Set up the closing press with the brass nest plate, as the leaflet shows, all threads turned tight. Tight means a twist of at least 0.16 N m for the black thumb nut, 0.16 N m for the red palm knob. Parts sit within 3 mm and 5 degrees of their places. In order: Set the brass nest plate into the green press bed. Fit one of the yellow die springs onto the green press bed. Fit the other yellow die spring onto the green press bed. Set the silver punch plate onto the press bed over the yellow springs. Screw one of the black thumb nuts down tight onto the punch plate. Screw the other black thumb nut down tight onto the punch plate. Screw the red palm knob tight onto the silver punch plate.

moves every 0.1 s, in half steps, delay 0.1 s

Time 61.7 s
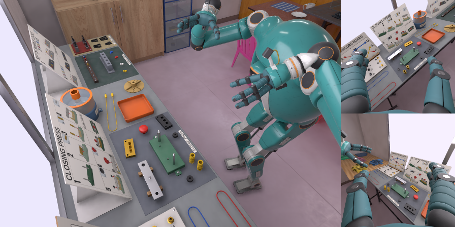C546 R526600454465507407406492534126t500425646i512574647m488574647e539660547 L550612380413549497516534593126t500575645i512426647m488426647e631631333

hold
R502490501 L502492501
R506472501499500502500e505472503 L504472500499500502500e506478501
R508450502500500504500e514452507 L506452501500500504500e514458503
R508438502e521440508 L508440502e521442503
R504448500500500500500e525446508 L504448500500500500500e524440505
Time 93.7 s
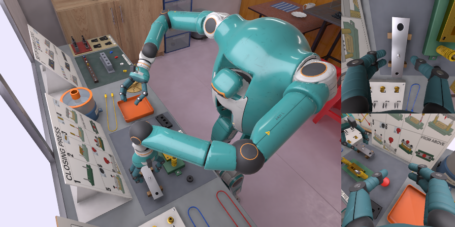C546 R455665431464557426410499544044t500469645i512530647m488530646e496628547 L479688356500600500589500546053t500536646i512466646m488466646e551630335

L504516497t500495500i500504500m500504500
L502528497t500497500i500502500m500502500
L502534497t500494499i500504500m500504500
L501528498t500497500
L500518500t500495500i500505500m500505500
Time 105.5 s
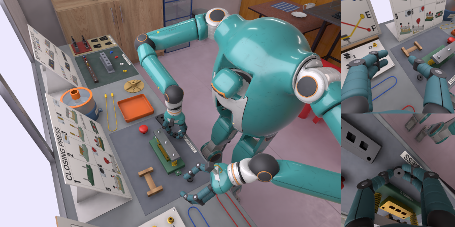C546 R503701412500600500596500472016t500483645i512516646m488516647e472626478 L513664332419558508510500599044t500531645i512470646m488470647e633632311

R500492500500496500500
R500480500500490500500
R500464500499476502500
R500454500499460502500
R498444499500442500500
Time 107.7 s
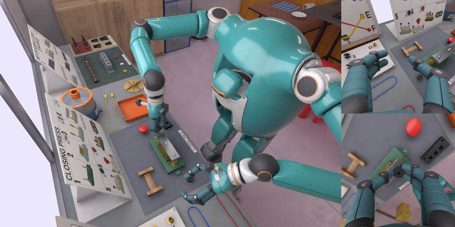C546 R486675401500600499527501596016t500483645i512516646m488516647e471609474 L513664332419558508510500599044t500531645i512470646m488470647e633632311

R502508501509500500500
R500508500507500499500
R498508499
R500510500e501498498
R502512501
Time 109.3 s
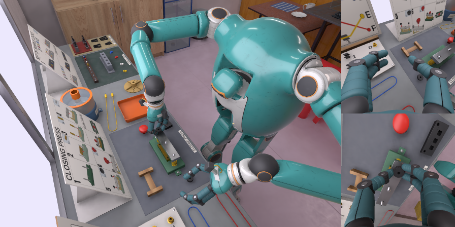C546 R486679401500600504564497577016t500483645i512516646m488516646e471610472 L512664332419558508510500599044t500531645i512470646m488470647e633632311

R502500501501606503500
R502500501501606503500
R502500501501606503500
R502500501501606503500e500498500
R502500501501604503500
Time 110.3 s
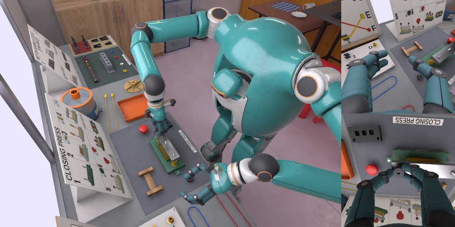C546 R486679402500600503548503412016t500482645i512515646m488516646e471612473 L513664332419558508510500599044t500531645i512470646m488470647e633632311

R503500499502604505500
R503500499501606503500
R503500499501606503500
R503500499501606503500e501498498
R503500499503606504500
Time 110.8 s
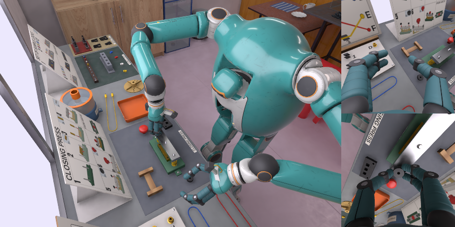C546 R486679402500600503454503411016t500482645i512515646m488516646e471612473 L512664332419558508510500599044t500531645i512470646m488470647e633632311

R503500499502604505500
R501500498500604504500
R501500498501606503500
R501500498501606503500e499498497
R501500498501604503500
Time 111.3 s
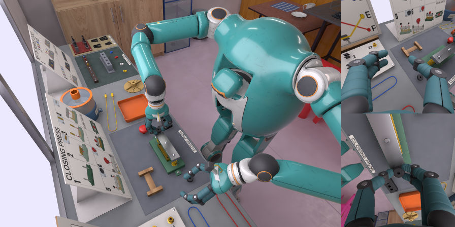C546 R487679401500600504401500488016t500482645i512515646m488516646e471613472 L513664332419558508510500599044t500531645i512470646m488470647e633632311

R501500498500604504500
R500500500500606504500
R500500500501602503500
R501500498501586503500e501498498
R501500498501564503500
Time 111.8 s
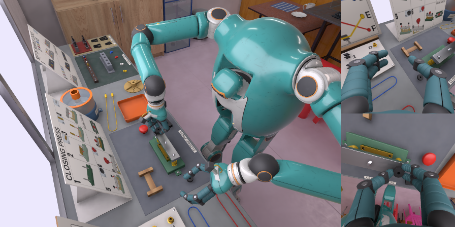C546 R486679401500600504432497573016t500482645i512515646m488516646e471614472 L513664332419558508510500599044t500531645i512470646m488470647e633632311

R502500501502536501500
hold
hold
R502498501497492501500t500510496i500492497m500492497
R502498501496484500500t500503499i500497499m500497499
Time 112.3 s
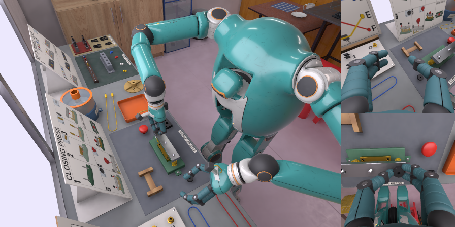C546 R486679401500600504450496586016t500483645i512516646m488516646e471613472 L513664332419558508510500599044t500531645i512470646m488470647e633632311

R502498501494480499500t500499500i500501500m500501500
R502498501494476499500t500498500i500502500m500502500
R500498500496466500500t500497500i500503500m500503500
R500498500500452500500t500496500i500503500m500504500
R499500502500428500500m500504500
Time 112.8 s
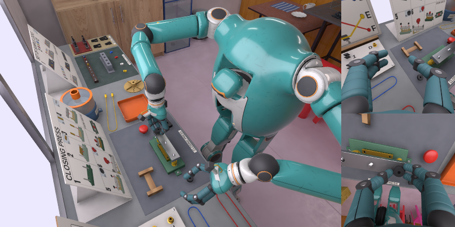C546 R487679401500600500430500571022t500480646i512520647m488518647e471614474 L513664332419558508510500599044t500531645i512470646m488470647e633632311

R499500502500408500500
R499500502498400499500i500501500e499492502
R500500500498398499500i500501500
R499500502500396500500i500501500
R502500501500396500500
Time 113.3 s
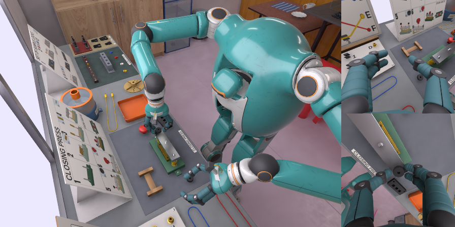C546 R487679401500600500400500493028t500477646i512521647m488522647e471612475 L513664332419558508510500599044t500531645i512470646m488470647e633632311

R500500500498396499500
R499500502498396499500e499492502
R499500502498398499500
R500500500499398502500
R500500500499396502500
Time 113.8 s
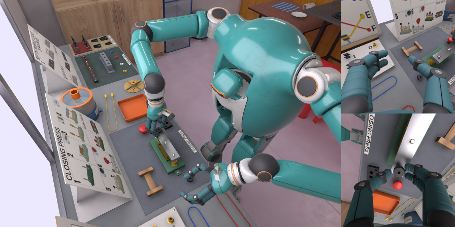C546 R486679402501600500448500415028t500477646i512522647m488522647e471611475 L513664332419558508510500599044t500531645i512470646m488470647e633632311

R497500501500396500500
R497500501498396499500e500492500
R500500500498396499500
R500500500500396500500
R498500499500398500500
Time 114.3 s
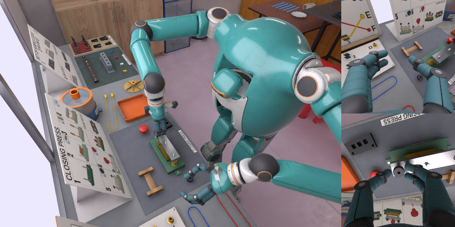C546 R486679402500600500541500409028t500477646i512522647m488522647e471611475 L513664332419558508510500599044t500531645i512470646m488470647e633632311

R498500499500398500500
R498500499498396499500
R501500498498396499500e501494498
R501500498500396500500
R501500498499396502500
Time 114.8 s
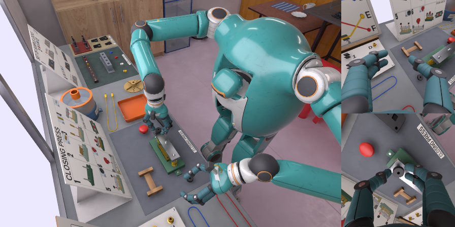C546 R486679401500600500598500480028t500477646i512522647m488522647e471611474 L513664332419557508510500599044t500531645i512470646m488470647e633632311

R500502500498398499500
R500500500498398499500e498494499
R500500500500396500500
R501500498500396500500
R501498498498396499500
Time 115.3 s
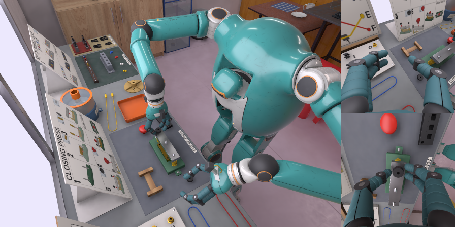C546 R486679401500600501572500569028t500477646i512522647m488522647e471610474 L513664332419558508510500599044t500531645i512470646m488470647e633632311

R501500498498396499500
R500500500497400501500t500504500i500496500m500495500e500494500
R500500500499418502500t500505500i500495500
R500500500500440500500t500505500i500495500m500495500
R502500501500468500500t500505500i500495500m500495500
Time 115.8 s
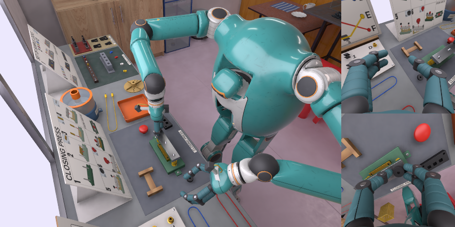C546 R486679401499600500496500600021t500480646i512519647m488518647e471609474 L513664332419558508510500599044t500531645i512470646m488470647e633632311

R502500501t500500499i500495500m500495500
Rt500504499i500497499m500498499
Rt500509496i500494497m500495497
R501500498500504500500t500515494i500491496m500492496
R500500500500522500500t500515494i500490496m500491496
R500500500500546500500
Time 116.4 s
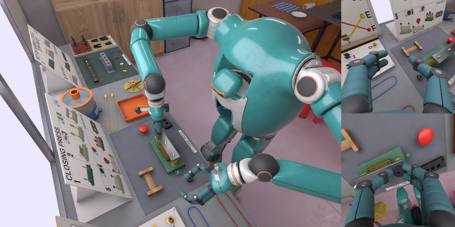C546 R486679401499600500488500599017t500482645i512517646m488516646e471609474 L513664332419558508510500599044t500531645i512470646m488470647e633632311

R500500500500574500500
R498500499500596500500m500491497e502500501
R497500501500604500500
R499500502500604500500
R499500502500606500500e499500502
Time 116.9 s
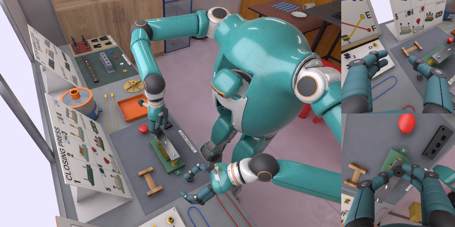C546 R486679401499600500555501584016t500483645i512516646m488516646e471610474 L513664332419557508510500599044t500531645i512470646m488470647e633632311

R499500502500606500500
R499500502500604500500
R500500500500604500500
R502500501500606500500e500500500
R502500501500606500500
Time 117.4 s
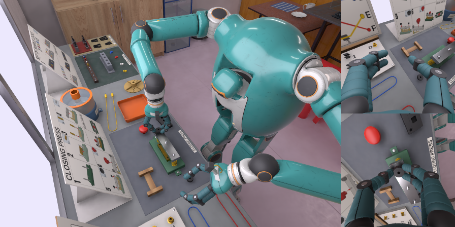C546 R486679401499600499600501502016t500483645i512516646m488516646e471611474 L513664332419558508510500599044t500531645i512470646m488470647e633632311

R502500501500606500500
R502500501500606500500
R502500501500604500500e498500499
R502500501500604500500
R503500499500606500500
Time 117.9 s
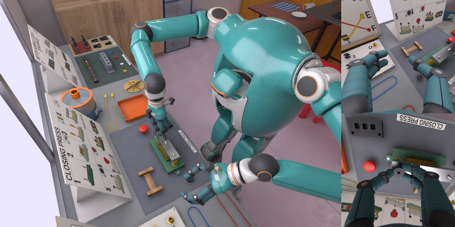C546 R486679402499600500558500418016t500483645i512516646m488516646e471611475 L513664332419558508510500599044t500531645i512470646m488470647e633632311

R503500499500606500500
R501500498500606500500e501500498
R501500498500606500500
R501500498500606500500
R501500498500604500500
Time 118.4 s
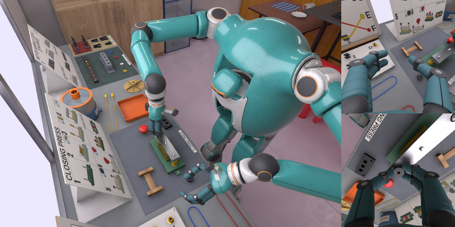C546 R486679402499600500465500406016t500483645i512516646m488516646e471612474 L513664332419557508510500599044t500531645i512470646m488470647e633632311

R501500498500604500500e500502500
R501500498500606500500
R501500498500606500500
R501500498500606500500
R499500497500606500500e500502500
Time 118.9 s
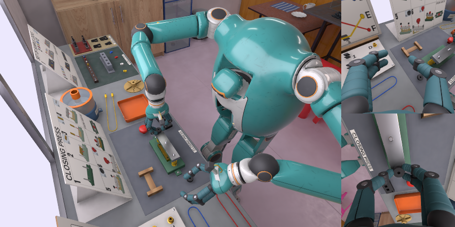C546 R487679402499600501403499476016t500483645i512516646m488516646e471614474 L513664332419558508510500599044t500531645i512470646m488470647e633632311

R499500497500604500500
R499500497500604500500
R499500497500602500500t500510497i500492498m500493498
R498500499500586500500t500503499i500497499m500497499e502500501
R500500500500560500500t500499500i500501500m500501500
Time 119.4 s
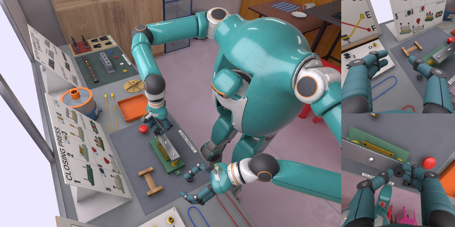C546 R487679401500600500425500566016t500483645i512516646m488516646e471615474 L513664332419558508510500599044t500531645i512470646m488470647e633632311

R500500500500514500500t500498500i500502500m500502500
R500502500500468500500t500497500i500503500m500503500
R500500500500430500500t500497500i500503500m500503500
R502500501500406500500
R502500501500396500500
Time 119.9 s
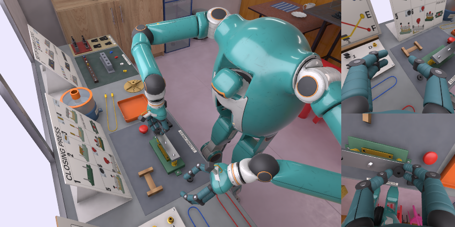C546 R486679401500600500424500565023t500479645i512519647m488519646e471615474 L513664332419558508510500599044t500531645i512470646m488470647e633632311

R499500502500394500500t500499500i500502500m500502500e498490499
R499500502500394500500t500499500
R499500502500394500500
R500500500500394500500t500499500
R499500502500394500500
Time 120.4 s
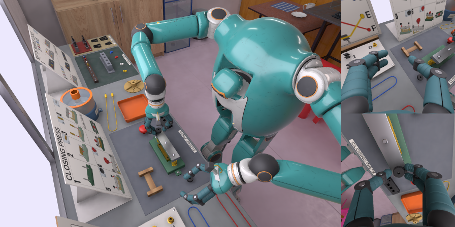C546 R487680401499600501403499474027t500477645i512522647m488522647e471614474 L513664332419558508510500599044t500531645i512470646m488470647e633632311

R499500502500394500500e499490502
R499500502498394499500
R500500500500394500500
R500500500500394500500
R498500499500394500500
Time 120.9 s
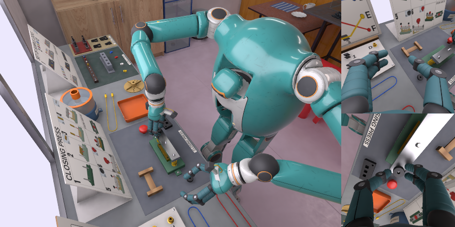C546 R486680402499600500468500405028t500477645i512522647m488522647e471612474 L513664332419558508510500599044t500531645i512470646m488470647e633632311

R497500501500394500500e500492500
R500500500500394500500
R500500500500394500500
R500500500500394500500
R498500499500394500500
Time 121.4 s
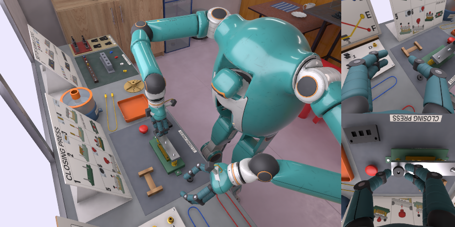C546 R486680402499600500561500421028t500477645i512522647m488522647e471611475 L513664332419558508510500599044t500531645i512470646m488470647e633632311

R499500497500394500500e499492497
R499500497500394500500
R500500500500394500500
R500500500500394500500
R500500500500394500500
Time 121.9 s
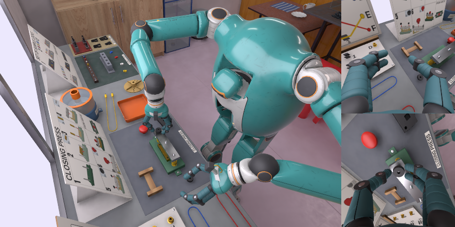C546 R486679401499600499600501506028t500477645i512522647m488522647e471610474 L513664332419558508510500599044t500531645i512470646m488470647e633632311

R501500498500394500500e501492498
R501500498500394500500
R501500498500394500500
R500502500500394500500
R500500500498398499500t500504500i500496500m500496500
